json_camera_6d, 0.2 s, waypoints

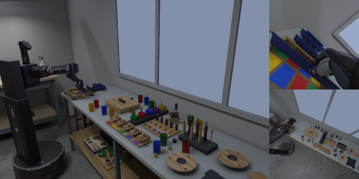R -614 -30 2218, 9 93 36, 80 -28 53, 0, tips 13 34 104, 20 43 106, 5 43 105, -8 33 50, -16 31 48. Base. Camera 732, -2 -95 -31
{"arm": {"position": [-0.614, -0.030, 2.218], "rotation": [-0.594, -0.236, 0.769, 0.799, -0.281, 0.531], "gripper": 0.000, "thumb": [0.013, 0.034, 0.104], "index": [0.020, 0.043, 0.106], "middle": [0.005, 0.043, 0.105], "ring": [-0.008, 0.033, 0.050], "little": [-0.016, 0.031, 0.048]}, "base": [0.000, 0.000, 0.000]}

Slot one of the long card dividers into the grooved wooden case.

{"arm": {"position": [-0.611, -0.028, 2.219], "rotation": [-0.594, -0.236, 0.769, 0.797, -0.299, 0.524], "gripper": 0.000, "thumb": [0.019, 0.070, 0.080], "index": [0.014, 0.022, 0.094], "middle": [0.003, 0.024, 0.092], "ring": [-0.008, 0.033, 0.049], "little": [-0.016, 0.031, 0.048]}, "base": [0.000, 0.000, 0.000]}
